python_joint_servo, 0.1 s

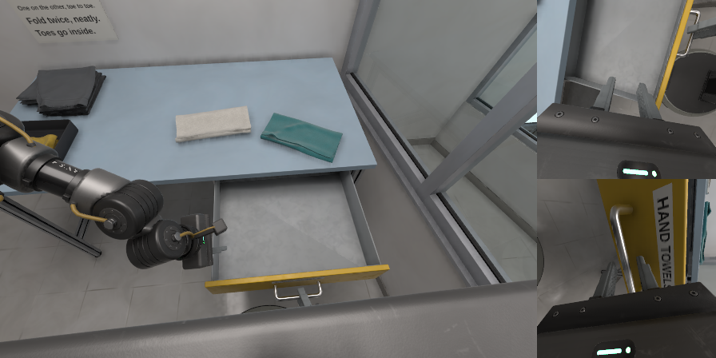R joints -12 19 -86 80 69 -13 -57, 232 -121 695, 84 13 -52, 53 0 85, 34. L joints 80 26 -124 135 -36 -55 80, 355 90 926, 33 -40 -86, -94 -3 -34, 37. Torso joints 846. Base. Head -6 56. Camera 121 -7 1530, 55 -6 -83, -10 -99 0
right.servo_j([-0.201, 0.331, -1.501, 1.390, 1.209, -0.226, -1.002])
right.gripper.move(0.034)
left.servo_j([1.388, 0.453, -2.163, 2.360, -0.633, -0.966, 1.397])
left.gripper.move(0.037)
torso.move(0.846)
base.move(0.000, 0.000, 0.000)
head.move(-0.104, 0.979)

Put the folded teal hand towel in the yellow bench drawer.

right.servo_j([-0.206, 0.334, -1.502, 1.399, 1.212, -0.227, -1.007])
left.servo_j([1.388, 0.453, -2.164, 2.361, -0.633, -0.967, 1.397])
